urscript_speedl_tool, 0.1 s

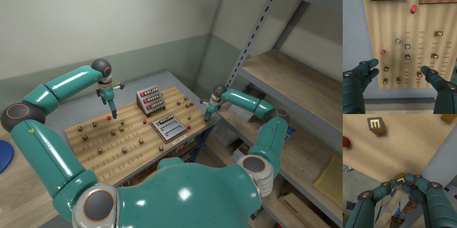R 337 767 668, 0 100 1, 33 -1 94, 12, tips 0 -15 145, 12 18 147, -12 10 145. L -222 625 552, 0 100 0, 55 0 -84, 92, tips 0 55 145, 12 -54 147, -12 -54 147. Base. Camera 1657, 10 75 66, 99 -14 0

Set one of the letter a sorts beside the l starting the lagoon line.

speedl(in_tool([0.000, 0.000, 0.000, 0.00, 0.00, 0.00]), a=5) # right
rq_move(254) # right
set_thumb([0.000, 0.000, 0.000]) # right
set_index([0.000, 0.000, 0.000]) # right
set_middle([0.000, 0.000, 0.000]) # right
speedl(in_tool([-0.095, -0.036, 0.036, 0.00, 0.00, 0.00]), a=5) # left
rq_move(117) # left
set_thumb([0.000, 0.000, 0.000]) # left
set_index([0.000, 0.000, 0.000]) # left
set_middle([0.000, 0.000, 0.000]) # left
set_base([0.000, 0.000, 0.00])
